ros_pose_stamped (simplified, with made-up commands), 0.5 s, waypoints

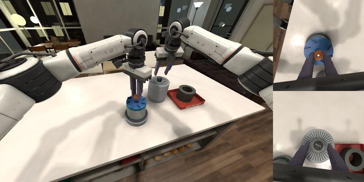R 670 -209 208, 36 2 -93, 6 -100 0, 58. L 508 -39 165, 0 0 -100, 76 65 0, 27. Base. Head -5 38. Camera 156 -8 475, 78 -7 -62, -9 -100 0
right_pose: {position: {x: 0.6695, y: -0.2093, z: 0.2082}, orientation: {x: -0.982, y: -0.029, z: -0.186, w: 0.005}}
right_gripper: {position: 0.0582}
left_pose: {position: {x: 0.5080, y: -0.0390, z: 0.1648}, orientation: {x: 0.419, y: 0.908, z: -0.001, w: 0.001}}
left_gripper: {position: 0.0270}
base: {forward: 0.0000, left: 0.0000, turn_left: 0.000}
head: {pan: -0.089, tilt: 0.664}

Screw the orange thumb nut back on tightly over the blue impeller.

right_pose: {position: {x: 0.6695, y: -0.2092, z: 0.2082}, orientation: {x: -0.982, y: -0.029, z: -0.186, w: 0.005}}
left_pose: {position: {x: 0.5071, y: -0.0379, z: 0.1648}, orientation: {x: 0.378, y: 0.926, z: -0.003, w: 0.002}}
left_gripper: {position: 0.0380}
